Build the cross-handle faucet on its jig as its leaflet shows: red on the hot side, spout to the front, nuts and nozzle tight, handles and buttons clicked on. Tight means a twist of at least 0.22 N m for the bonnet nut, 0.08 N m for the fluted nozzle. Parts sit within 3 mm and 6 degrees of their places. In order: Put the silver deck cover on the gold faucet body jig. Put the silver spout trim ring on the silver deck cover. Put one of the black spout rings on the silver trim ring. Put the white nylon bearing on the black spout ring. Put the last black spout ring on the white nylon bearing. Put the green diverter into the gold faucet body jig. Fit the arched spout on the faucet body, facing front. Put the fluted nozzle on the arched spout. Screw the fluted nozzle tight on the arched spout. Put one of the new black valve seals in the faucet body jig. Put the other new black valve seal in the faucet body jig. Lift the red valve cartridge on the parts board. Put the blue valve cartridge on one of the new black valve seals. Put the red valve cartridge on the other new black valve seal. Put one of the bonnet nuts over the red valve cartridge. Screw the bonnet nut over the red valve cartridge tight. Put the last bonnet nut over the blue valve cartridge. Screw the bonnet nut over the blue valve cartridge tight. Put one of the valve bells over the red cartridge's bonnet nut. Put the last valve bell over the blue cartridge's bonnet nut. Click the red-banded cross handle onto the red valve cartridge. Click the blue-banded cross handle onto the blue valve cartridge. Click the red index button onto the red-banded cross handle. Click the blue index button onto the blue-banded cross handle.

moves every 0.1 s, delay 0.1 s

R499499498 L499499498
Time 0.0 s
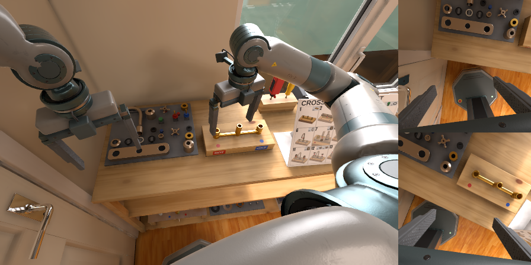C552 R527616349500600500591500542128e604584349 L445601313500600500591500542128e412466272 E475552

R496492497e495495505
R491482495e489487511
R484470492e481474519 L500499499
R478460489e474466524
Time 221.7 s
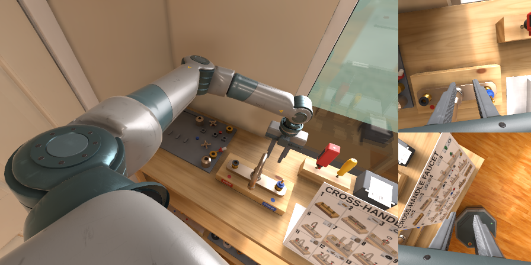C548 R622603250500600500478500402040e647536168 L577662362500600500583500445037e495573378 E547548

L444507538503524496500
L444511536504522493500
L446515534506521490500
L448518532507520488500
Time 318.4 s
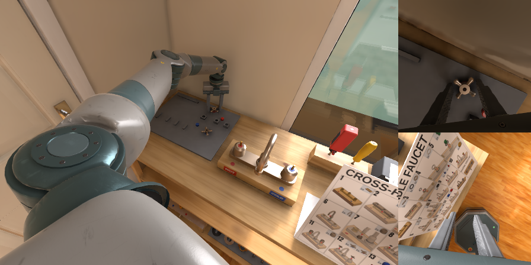C548 R622601250500600500478500402040e647535168 L522671447500600500600500502052e474572383 E547548

hold
hold
L499498498500500500490
L499498498500500500490
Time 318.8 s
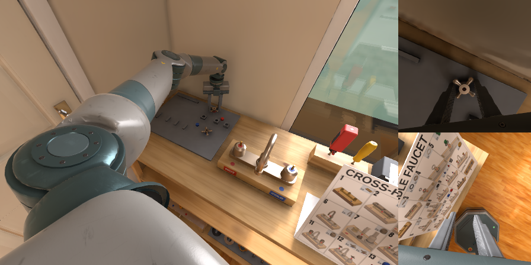C548 R622601250500600500478500402040e647535168 L522671447500600500600500502039e475573383 E547548

L499498498500500500490
L499498499500500500490
L500489499500500500490
L500473499
L500466498
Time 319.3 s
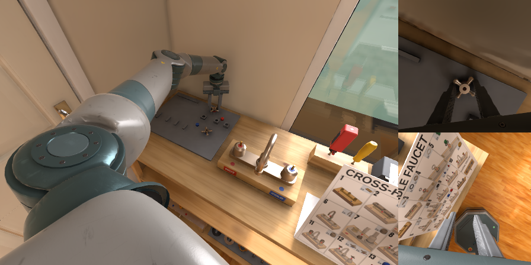C548 R622601250500600500478500402040e647535168 L522670447500600500600500502039e475572383 E547548

L499472498
hold
L499494498
hold
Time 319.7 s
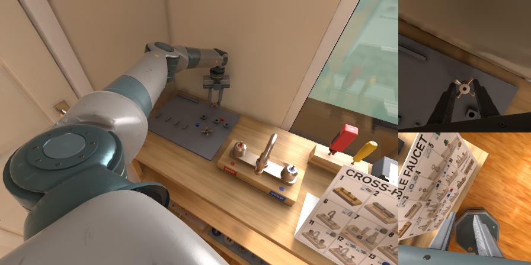C548 R622601250500600500478500402040e647535168 L522663447500600500600500502038e471567384 E547548

hold
hold
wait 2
L500498497
hold
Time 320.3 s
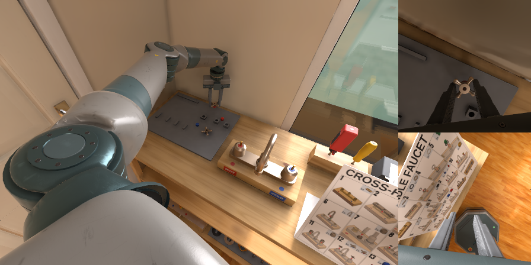C548 R622601250500600500478500402040e647535168 L522663447500600500600500502038e471567384 E547548

hold
L500497498
hold
hold
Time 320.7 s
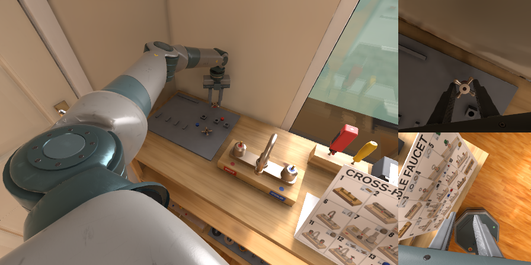C548 R622601250500600500478500402040e647535168 L522663447500600500600500502038e470567384 E547548

hold
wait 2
L503494486
L507489472501499500500
L511482455501498500500
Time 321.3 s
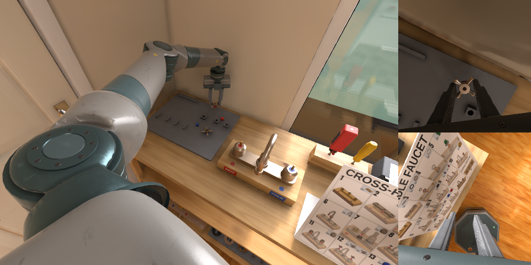C548 R622601250500600500478500402040e647535168 L523662445500600500600500502038e470566384 E547548

L512478444500496500500
L514475438499496500500e473477501
L515474436499496500500e480479501
L516474435499496500500e486482501
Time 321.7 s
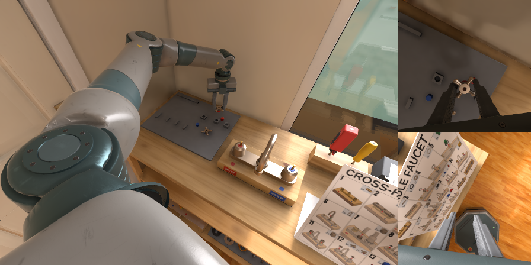C548 R622601250500600500478500402040e647535168 L527656429500600502600500506038e460560386 E547548

L516474435499496500500e488484500
L515475435499496500500e493487500
L515474435499496500500e496486500
L516475435499496500500
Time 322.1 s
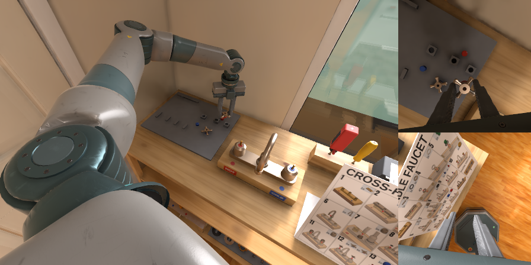C548 R622600250500600500478500402040e647535168 L532648409500600502600500510038e454554386 E547548

L516475435499495500500
L516475435499495500500
L516475435499496500500
L516476435499496500500
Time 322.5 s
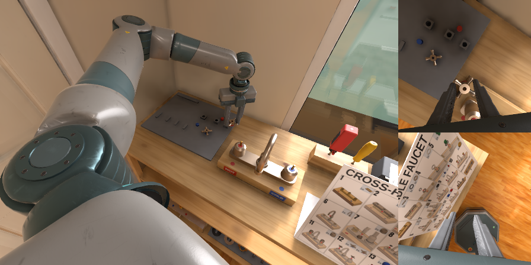C548 R622601250500600500478500402040e647535168 L537641390500600502599500515038e454550386 E547548

L515481436499496500500e522491501
L513491445
L510501457499497500500
L506505473
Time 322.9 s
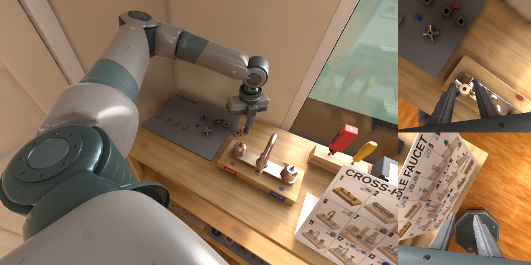C548 R622601250500600500478500402040e647535168 L542636371500600501598500519038e459548386 E547548

hold
hold
hold
hold
hold
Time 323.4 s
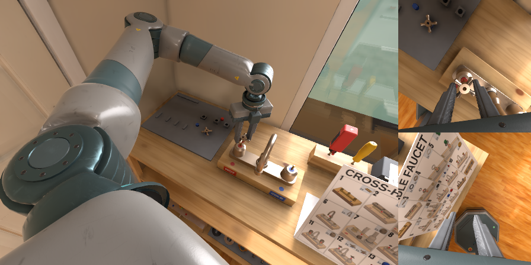C548 R622601250500600500478500402040e647535168 L543637366500600500598500520038e463549386 E547548

hold
hold
L499500500
hold
L499500500
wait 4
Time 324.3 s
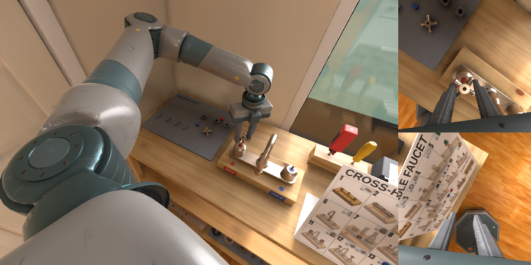C548 R622601250500600500478500402040e647535168 L543638366500600500598500520038e463549386 E547548

L498501499
L498506499
L498511499
L499510499
hold
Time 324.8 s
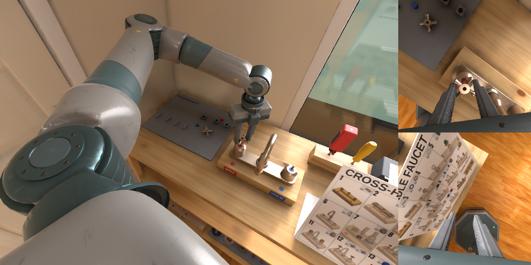C548 R622601250500600500478500402040e647535168 L542640366500600500598500520038e462550386 E547548

hold
L499500499
hold
hold
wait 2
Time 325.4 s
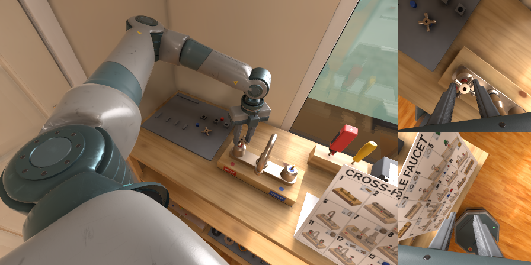C548 R622601250500600500478500402040e647535168 L542641366500600500598500520038e463551386 E547548

L500507500
L500515500
L499519499
L499516499
hold
